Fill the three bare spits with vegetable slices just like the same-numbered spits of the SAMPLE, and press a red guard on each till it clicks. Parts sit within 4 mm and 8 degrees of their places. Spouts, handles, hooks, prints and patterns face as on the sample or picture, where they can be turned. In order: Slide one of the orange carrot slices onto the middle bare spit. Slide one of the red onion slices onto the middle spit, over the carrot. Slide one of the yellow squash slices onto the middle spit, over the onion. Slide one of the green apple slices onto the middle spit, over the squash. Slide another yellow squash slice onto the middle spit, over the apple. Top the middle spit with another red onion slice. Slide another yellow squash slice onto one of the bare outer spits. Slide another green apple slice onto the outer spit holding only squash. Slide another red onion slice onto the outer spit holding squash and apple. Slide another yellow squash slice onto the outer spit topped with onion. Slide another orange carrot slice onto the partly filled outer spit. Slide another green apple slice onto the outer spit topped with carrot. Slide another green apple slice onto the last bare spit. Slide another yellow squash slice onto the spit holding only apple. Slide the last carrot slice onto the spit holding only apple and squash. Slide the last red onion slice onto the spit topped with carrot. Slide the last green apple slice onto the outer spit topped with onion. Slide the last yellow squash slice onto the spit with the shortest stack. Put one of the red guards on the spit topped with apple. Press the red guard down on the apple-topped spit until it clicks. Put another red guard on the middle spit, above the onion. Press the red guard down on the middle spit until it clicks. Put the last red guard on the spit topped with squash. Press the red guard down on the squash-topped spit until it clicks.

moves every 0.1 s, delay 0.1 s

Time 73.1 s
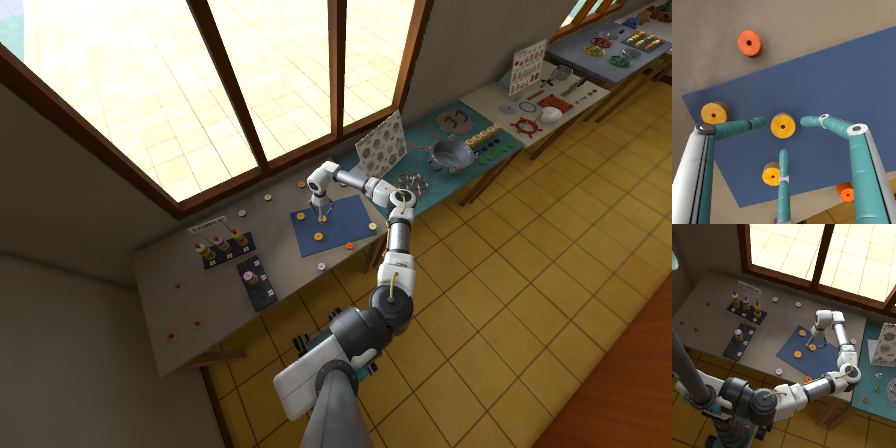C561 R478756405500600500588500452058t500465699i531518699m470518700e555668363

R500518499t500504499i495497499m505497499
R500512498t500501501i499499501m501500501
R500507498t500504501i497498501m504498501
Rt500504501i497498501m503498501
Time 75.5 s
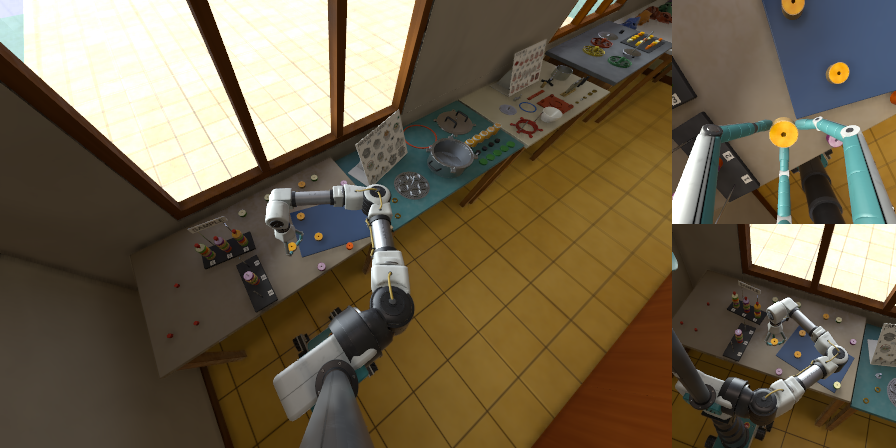C561 R443739352500600500588500452038t500474699i522513699m479513699e532666366

R465480443
R464480443
R464480443
R464480443
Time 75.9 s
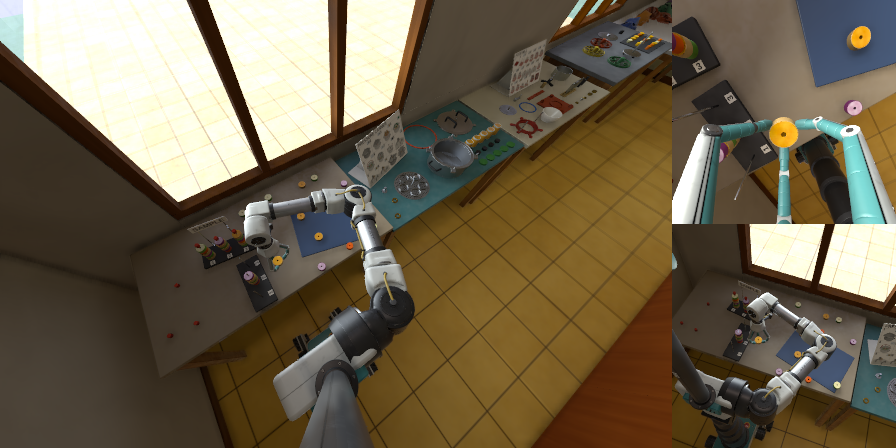C561 R432733334500600500588500452038t500474699i522513699m479513699e515665365

R465480443
R466481445
R468483448
R473488457
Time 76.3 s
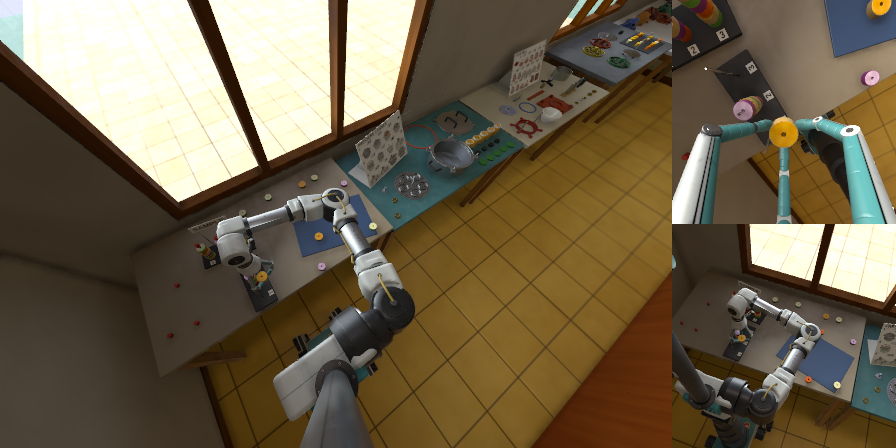C561 R419726313500600500588500452038t500474699i522513699m479513699e496663360

R480493467m512491496
R488501480
R495506491
R499508497
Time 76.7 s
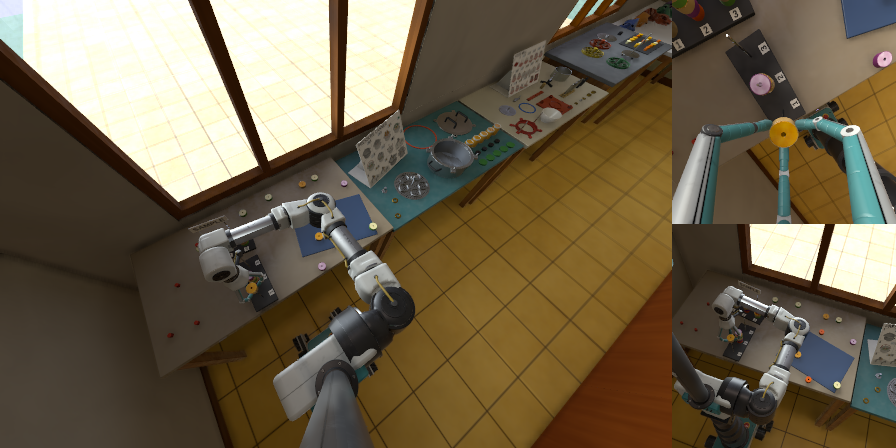C561 R413724303500600500588500452038t500474699i522513699m479512699e484662355

R500506499
R500504499
R500503499
hold
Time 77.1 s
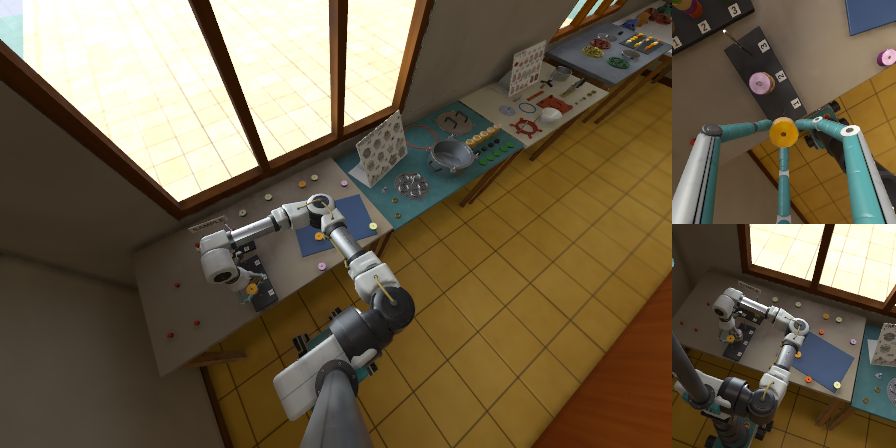C561 R412726303500600500588500452038t500474699i522513699m479512699e484663354

hold
hold
R500502498
R500504498
R500506498
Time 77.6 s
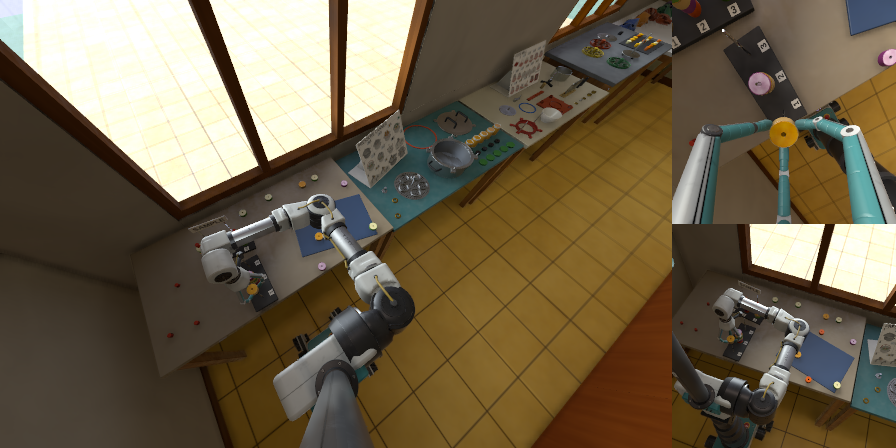C561 R412727303500600500588500452038t500474699i522513699m479512699e484663354

R500506499
R500507499
R499510499
R499519498
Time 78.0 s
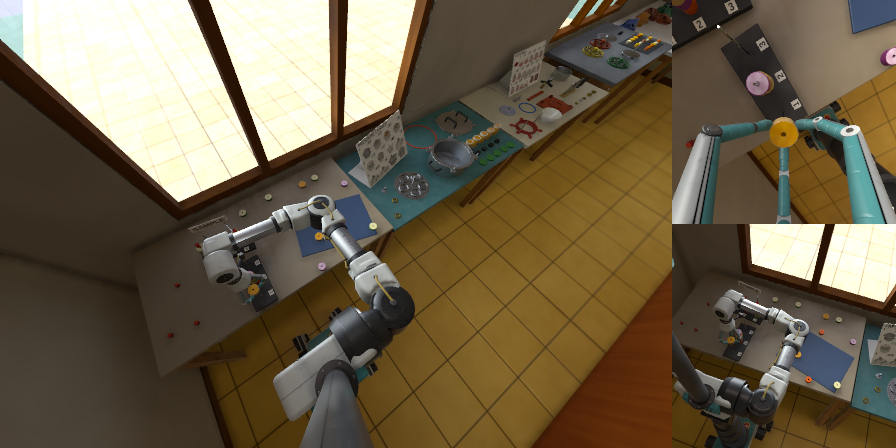C561 R412730303500600500588500452038t500474699i522513699m479512699e484665354

R499530498
R500542498
R500549499
R500552499
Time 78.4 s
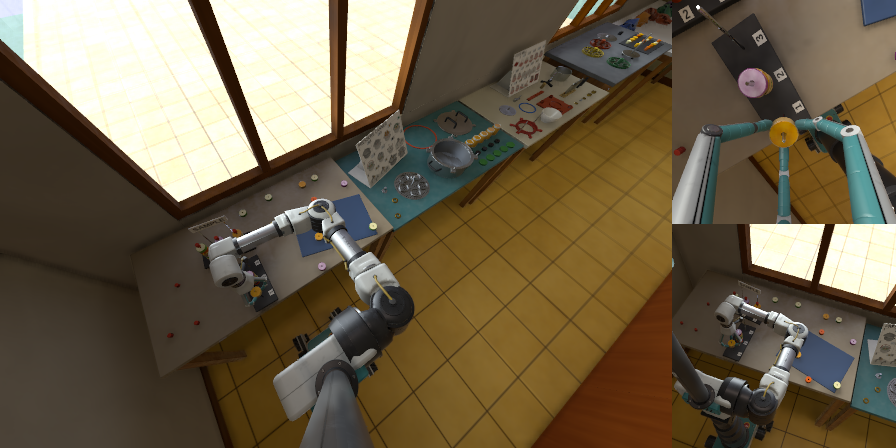C561 R412741303500600500588500452038t500474699i522513699m479512699e485670354

R500551499
R500543499
R500533498t500508498i490494497m510493497
R500520499t500503499i497498499m503498499
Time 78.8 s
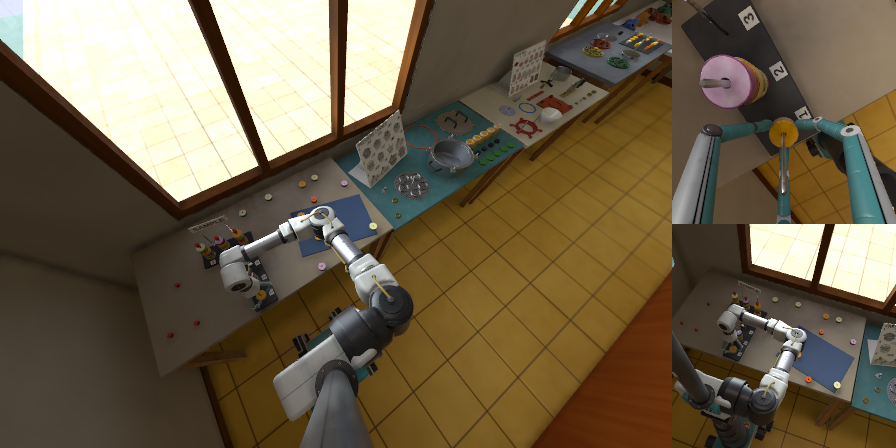C561 R412759303500600500588500452038t500474699i522513699m479512699e486679352

Rt500499500i501500500m499500500
R500502499t500499500i501501500m499501500
Rt500498500i501501500m499501500
Ri501501500m499501500
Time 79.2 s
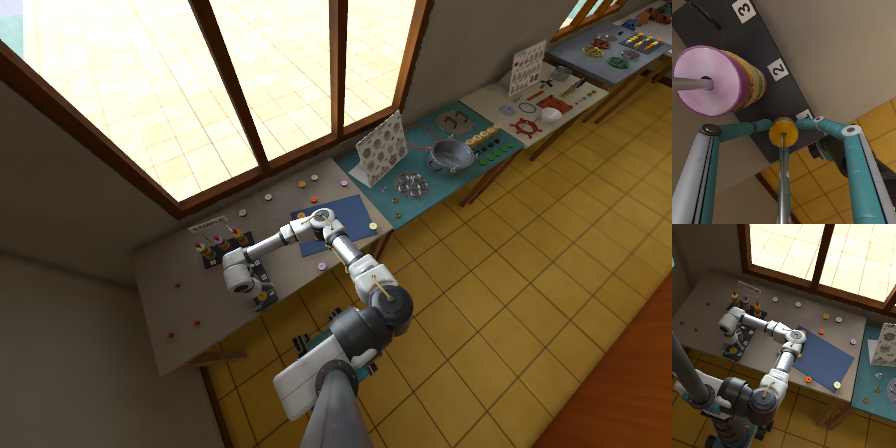C561 R412762303500600500588500452042t500472699i524514699m477514699e486681351

Rm499500500
Ri501500500m498501500
R500497499t500497500i503502500m496502500
R500485498t500494500i506503500m494503500
R499469498
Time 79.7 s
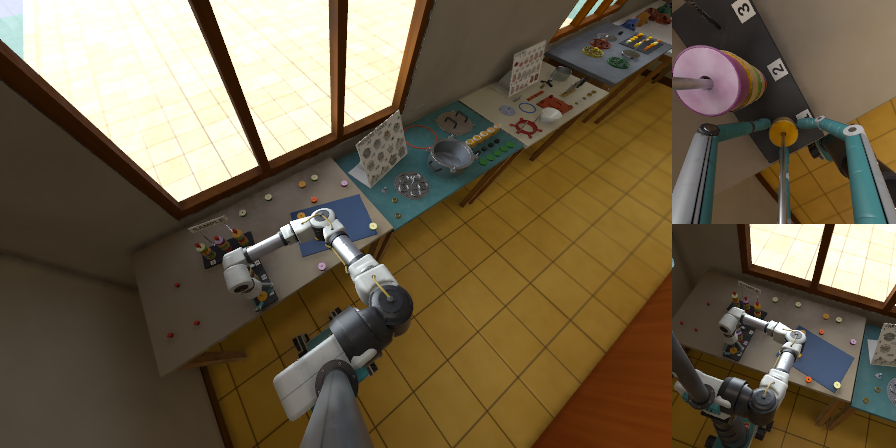C561 R412762303500600500588500452048t500469699i526515699m474515699e486681351

R499451498
R500438499
R502432500
R507434503
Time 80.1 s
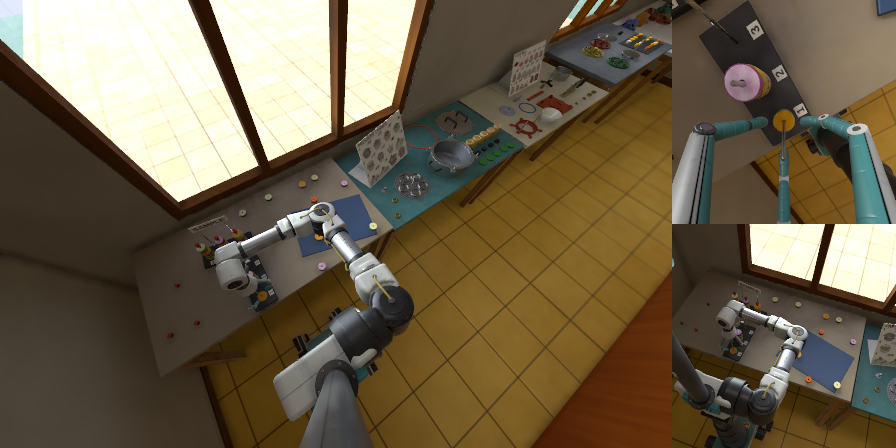C561 R412745303500600500588500452056t500465699i530517699m470517699e486674353

R523453514
R540475525
R553495534
R557504537
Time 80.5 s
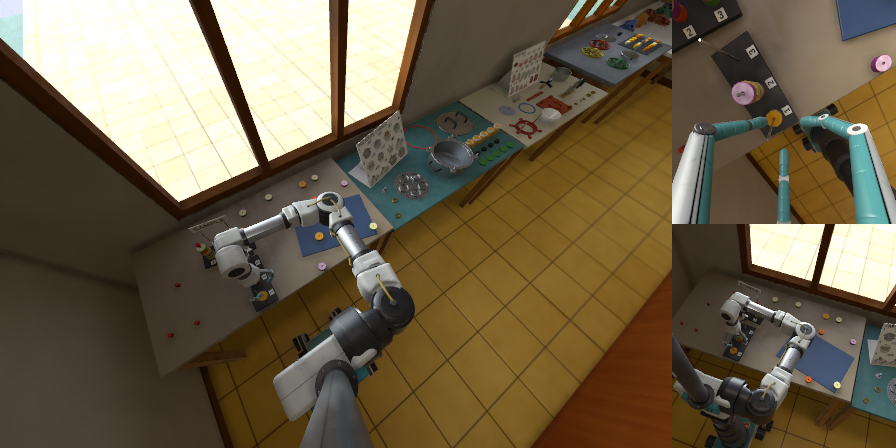C561 R422730309500600500588500452057t500465699i530517699m470517699e492665358

R557508537
R557509537
R556509537
R556509537
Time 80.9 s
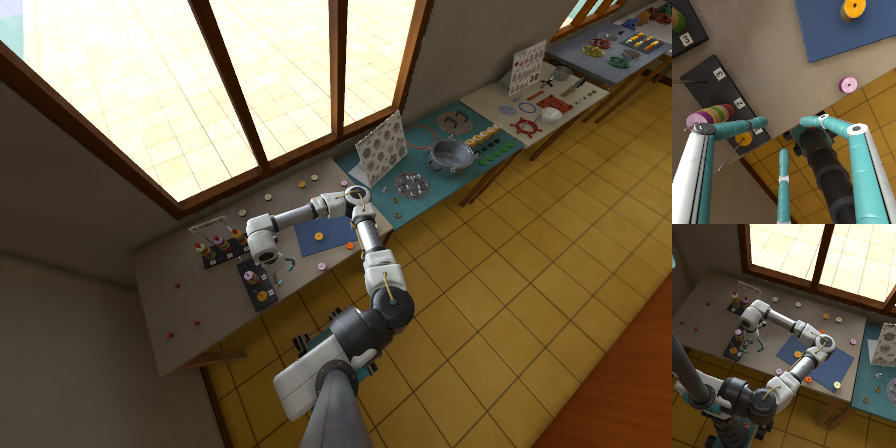C561 R441733322499600500588501452057t500465699i530517699m470517699e515666365

R556509537
R557509537
R557508537e576493491
R557508536e574491486
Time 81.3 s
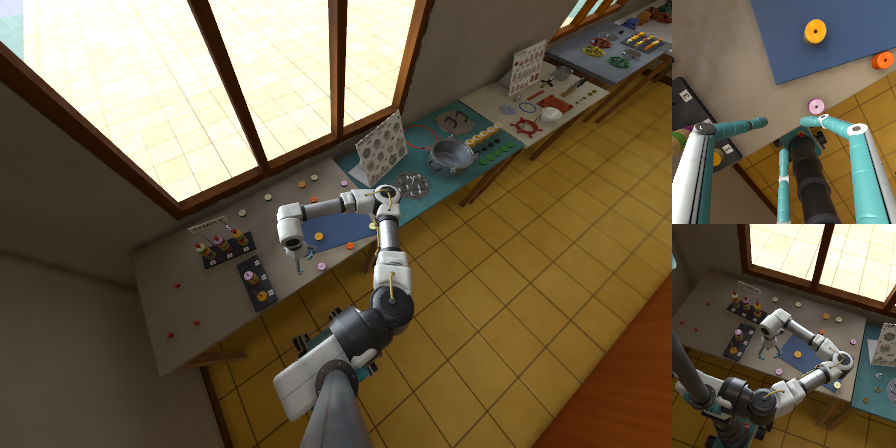C561 R461737336499600500588500452057t500465699i530517699m470517699e541666366

R556508536e572489482
R556508536
R556508537
R557508537
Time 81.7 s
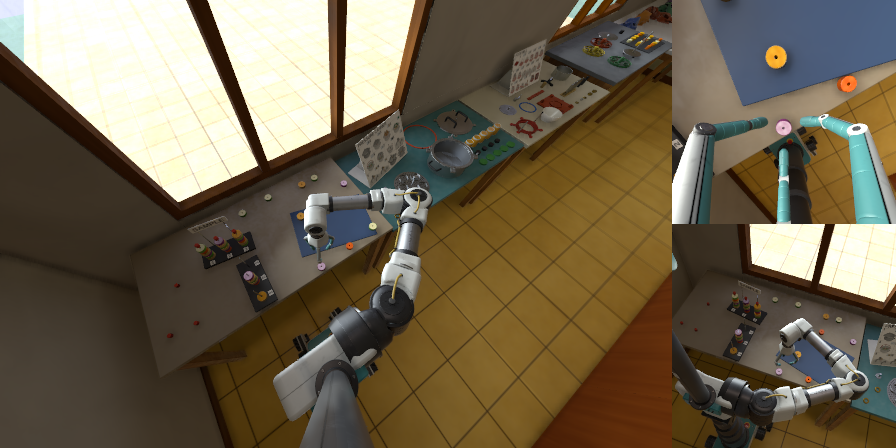C561 R481740349500600500588500452057t500465699i530517699m470517699e566663360

R557508537
R557508537
R556508537
R556508537
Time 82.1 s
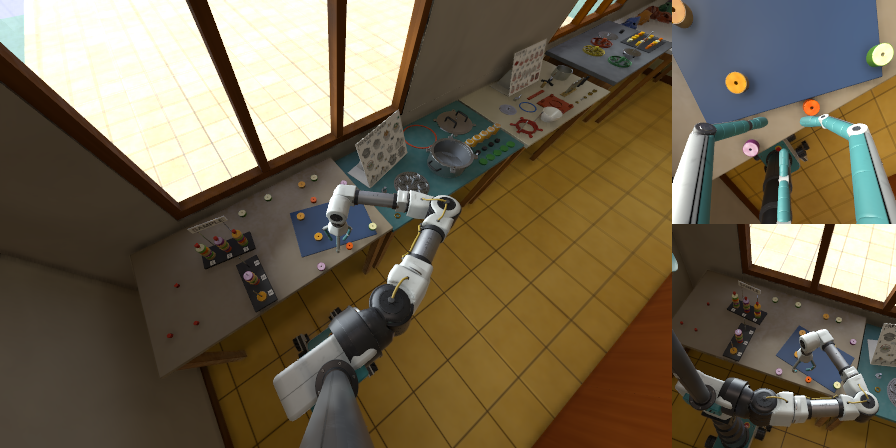C561 R501743362500600500588500452057t500465699i530517699m470517699e586660350

R556508538
R557508537
R557508537501501500500
R557508537
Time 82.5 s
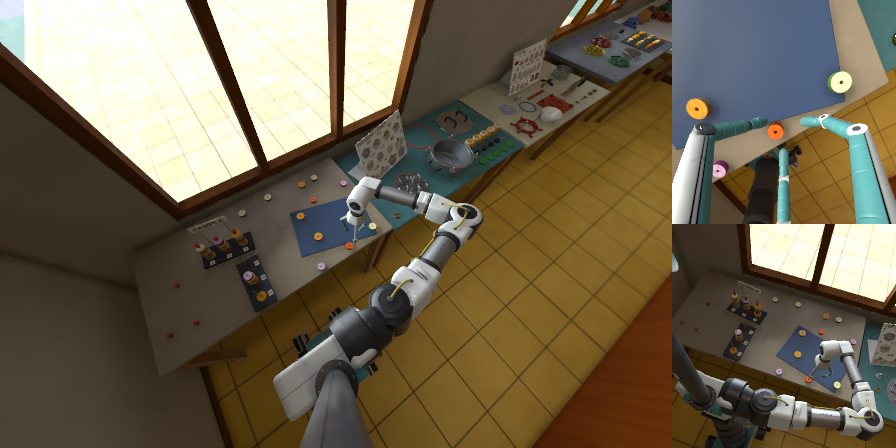C561 R521746376500600500588500452057t500465699i530517699m470517699e598657339

R555508536
R551509533
R542510527
R530511519
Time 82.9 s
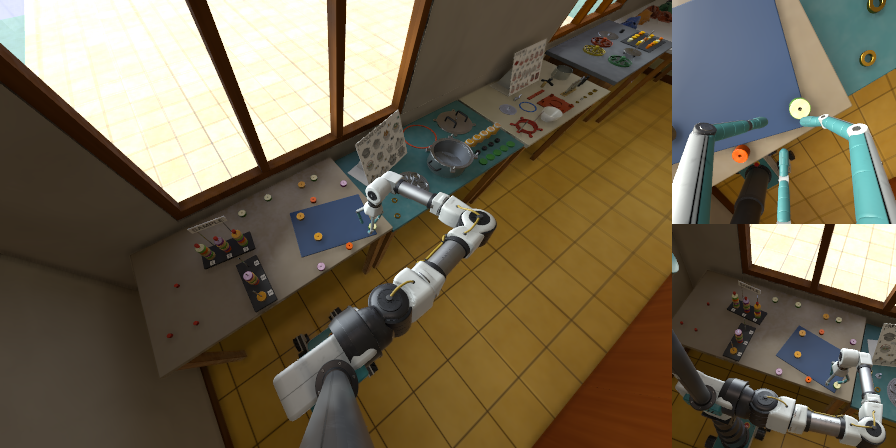C561 R539750389499600500587500451057t500465699i530517699m470517699e604654332

R517511510
R507510504
R501507500
R499505498
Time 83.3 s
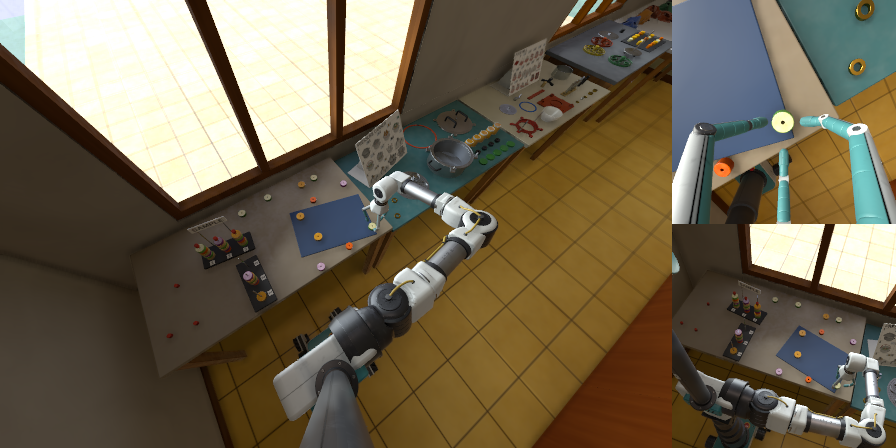C561 R546754393500600500587500451057t500465699i530517699m470517699e605654331

hold
R499500498
hold
hold
R499508500i499500500m501499500
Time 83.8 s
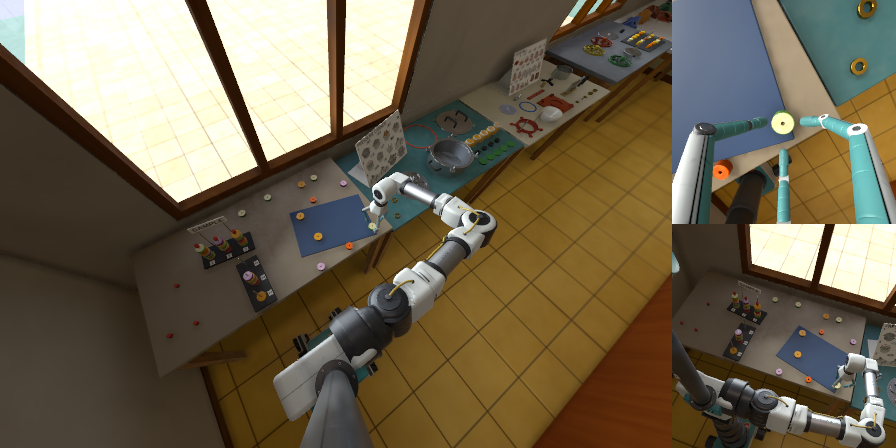C561 R546755393500600500587500451057t500465699i530517699m470517699e605655332

R499516502t500505500i493496499m507496499
R499521501t500501500i499499500m501499500
R499518501t500502500i497498500m503499500
R499513499t500506499i492496499m508496499
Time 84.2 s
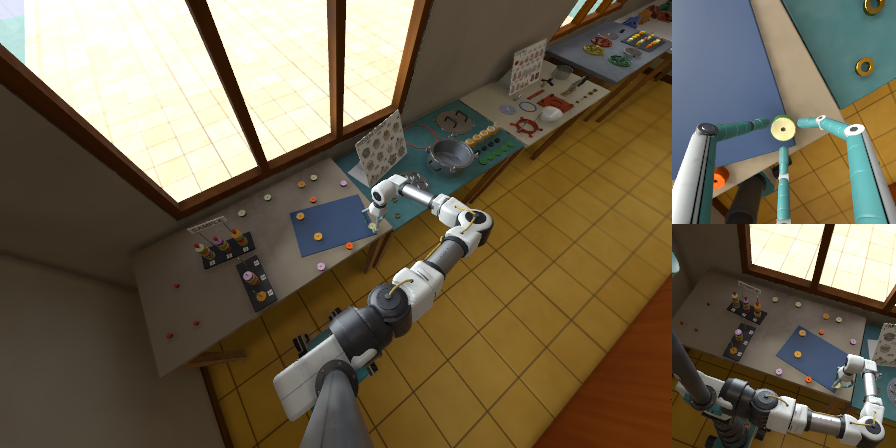C561 R545761394500600500587500451050t500468699i527515699m473515699e604656333

R500507498t500504501i497498501m504498501
Rt500503501i497499501m503498501
R500500498t500499501i501500501m500500501
Rt500505499i493496498m507496498
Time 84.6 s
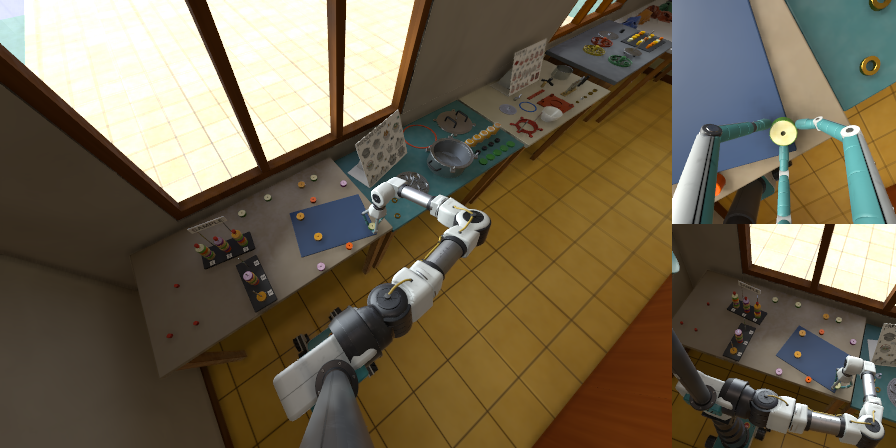C561 R545764394500600500587500451040t500472700i523513700m478513700e603657334

Rt500510497i487493496m512493496
Rt500512497i485492496m515492496
R498496498i486492496m514492496
R494486495i487491496
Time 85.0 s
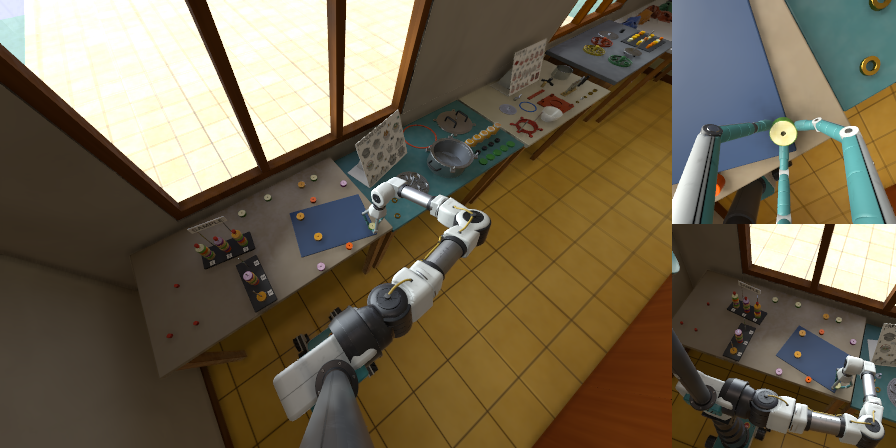C561 R545764394500600500587500451035t500474699i520512699m480511699e603657334

R486475489
R471471479
R457474469
R447480463
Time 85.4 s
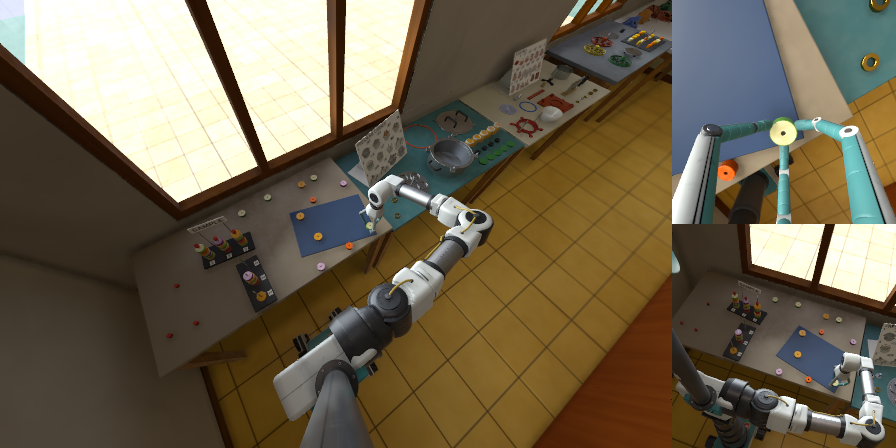C561 R539757390500600501587501451035t500474699i521512699m481511699e603656333

R444483461e486503516
R443484460e480503520
R444483460
R443484460
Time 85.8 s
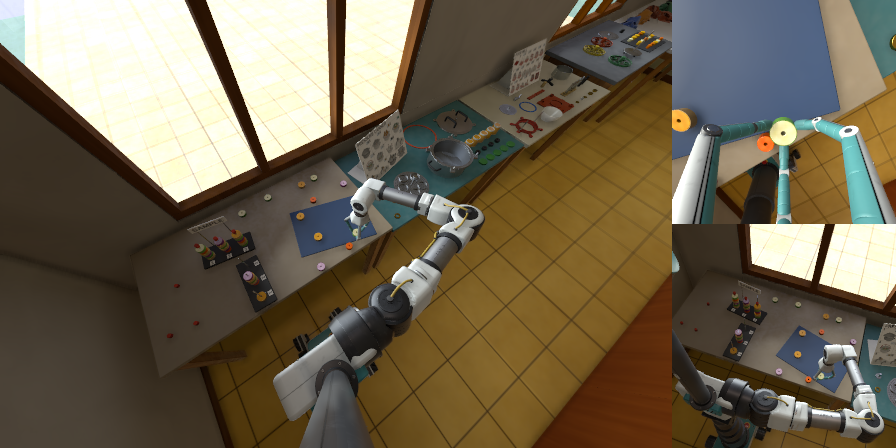C561 R520751376500600501587500451035t500474699i521512699m481511699e599657338

R444484460
R444484460
R444484460
R443484460
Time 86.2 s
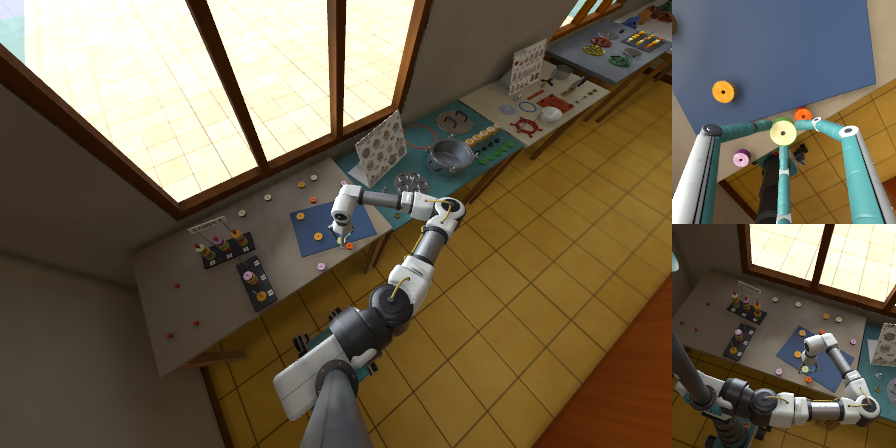C561 R503747365500600501587500451035t500474699i521512699m481511699e588660347

R443484460
R443484460e446504527
R444484460e443504524
R445484460e438503521
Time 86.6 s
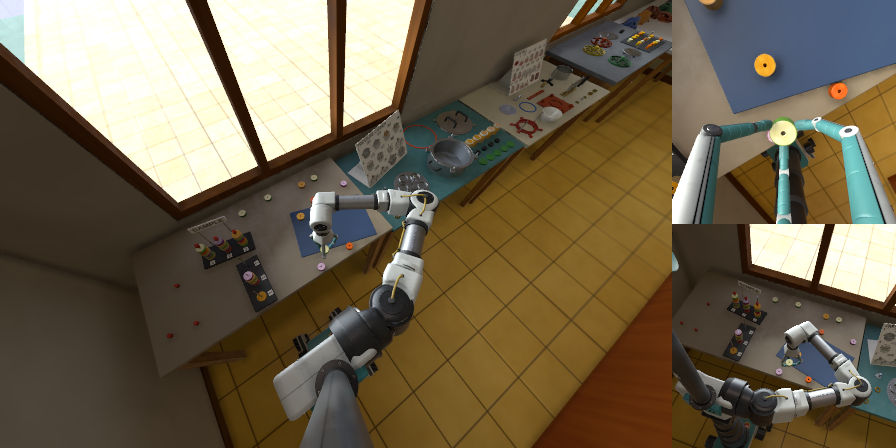C561 R481741349500600501587500451035t500474699i521512699m481511699e571663358

R444484459e437503518
R444484460e433503514
R444484460e433501510
R444484460
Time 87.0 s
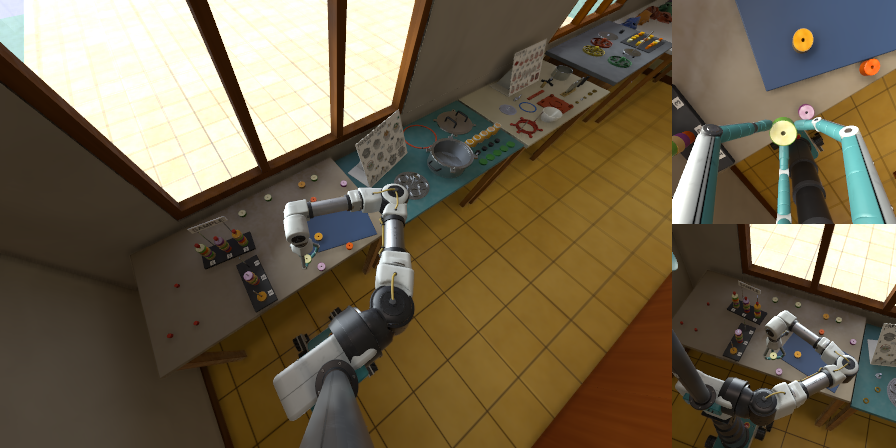C561 R461735336500600500587500451035t500474699i521512699m481511699e547664365

R444484460
R444484460
R444484460
R444484460
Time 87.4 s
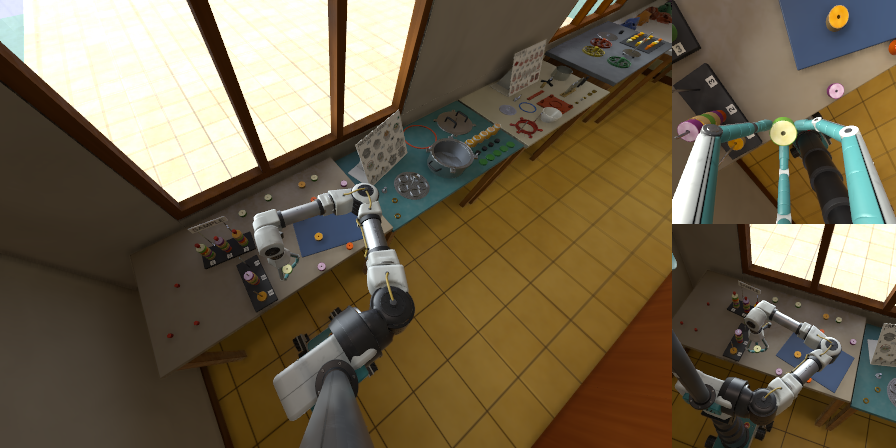C561 R442730322500600500587500451035t500474699i521512699m481511699e521664366

R444484460
R446485461
R449487463
R458492469
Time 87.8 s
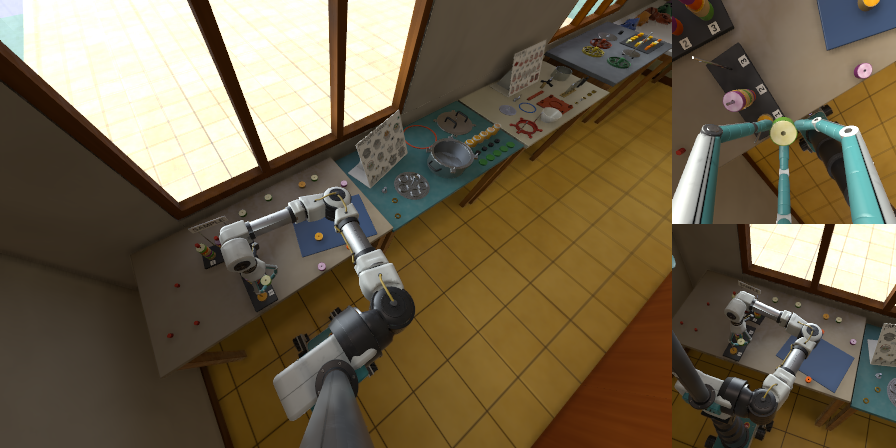C561 R423725309500600500587500451035t500474699i521512699m481511699e497662361

R468496477500499501500
R482502486
R493506494
R499508498
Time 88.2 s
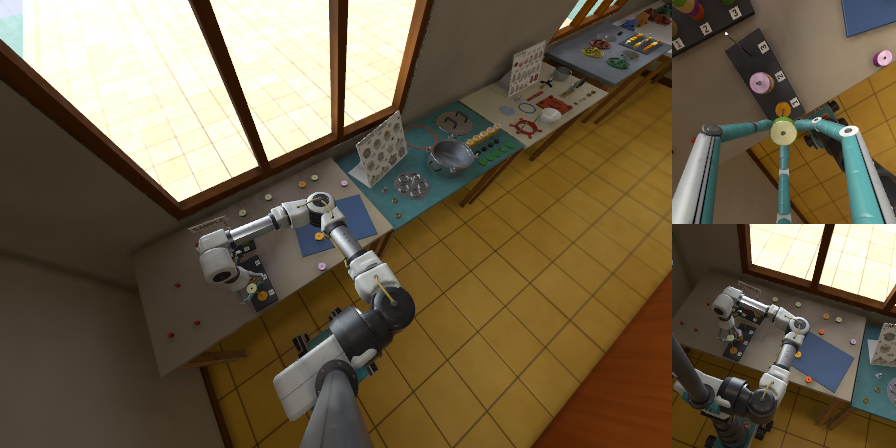C561 R413724302500600500588500452035t500474699i521512699m481511699e484661355

R500507500
R500505499
hold
R500501498
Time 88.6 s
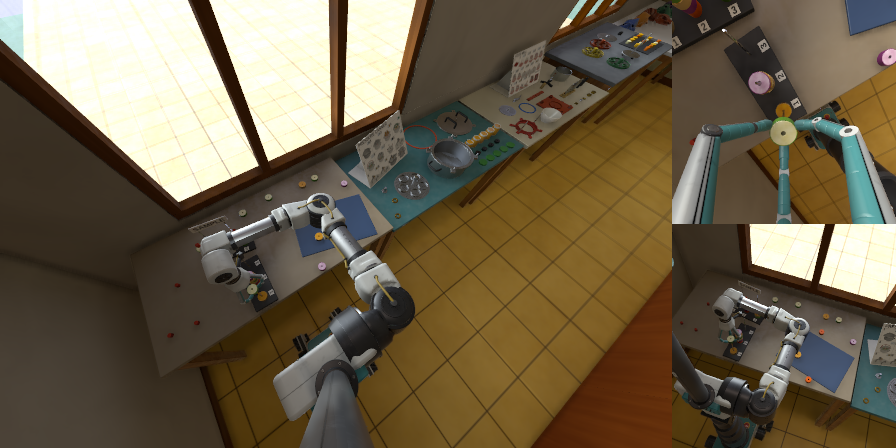C561 R413727302500600500588500452035t500474699i521512699m481511699e484662354

hold
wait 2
R499502498t500509498i486491495m514493495
R499504498
R499506498500500499500
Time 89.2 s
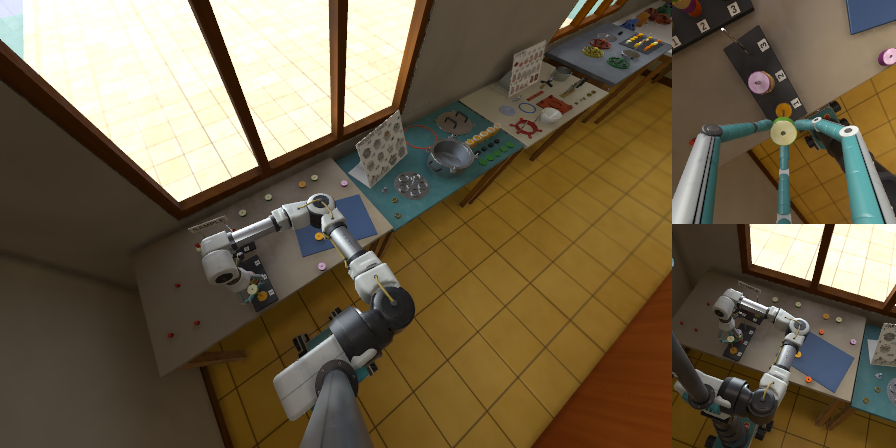C561 R412728302499600500588501452035t500474699i521512699m481511699e484663354

R499506499
R499507499
R500509499
R500516498
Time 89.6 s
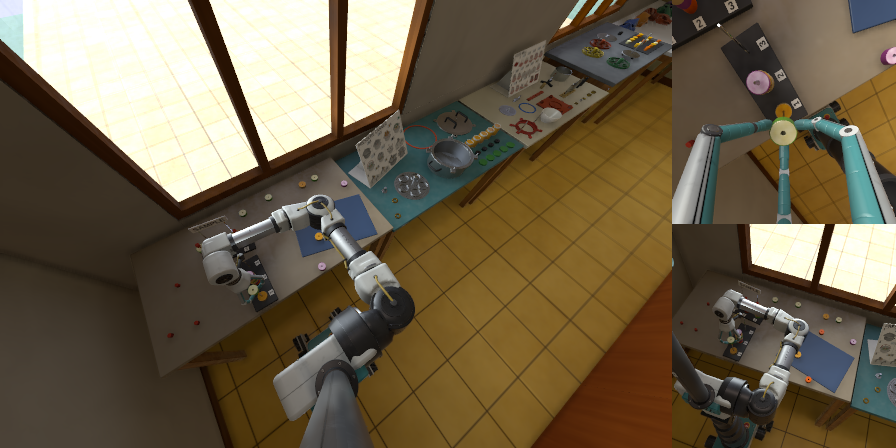C561 R412730302500600500588500452035t500474699i521512699m481511699e484664354

R500525498
R500536499
R500543499
R500546499
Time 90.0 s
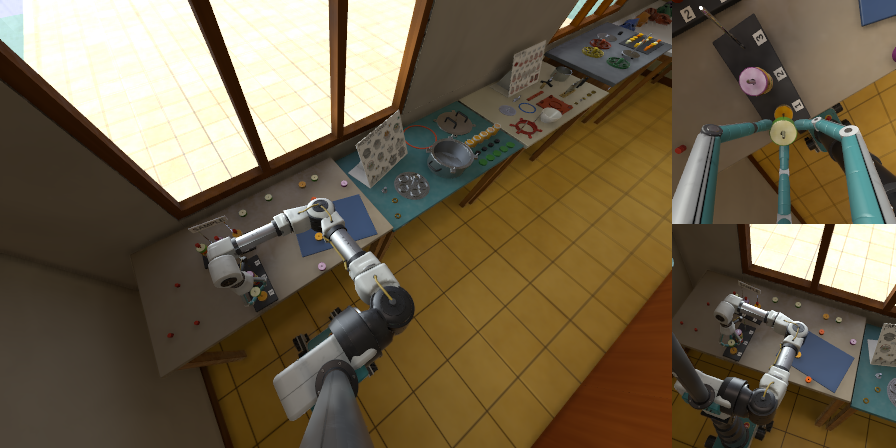C561 R412740302501600500588500452035t500474699i521512699m481511699e484668354

R500544498
R500537498
R500528499t500507499i489494497m510495497
R500517499t500502499i496498499m503498499
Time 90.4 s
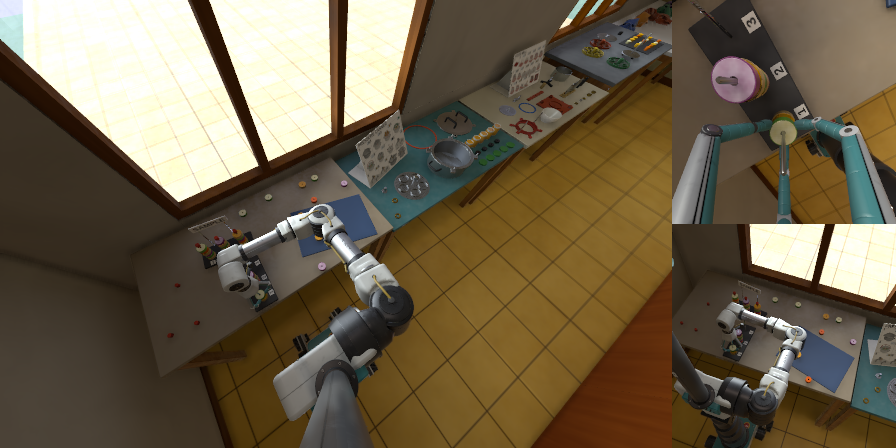C561 R412755302501600500588499452035t500474699i521512699m481511699e485676352

Rt500499500i501500500m499500500
Rt500499500i501501500m499501500
Rt500499500i502501500m499501500
Rt500499500m499501500
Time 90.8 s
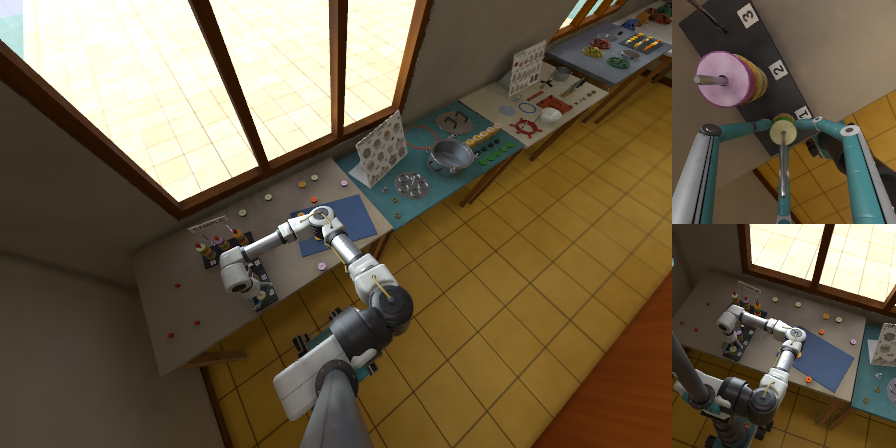C561 R412758302500600500588500452039t500472699i523513699m479512699e486678352

hold
Ri501501500m497501500
R500497498t500498500i503502500m495503500
R500486498t500495500i505503500m493504500
R500471499i505503500
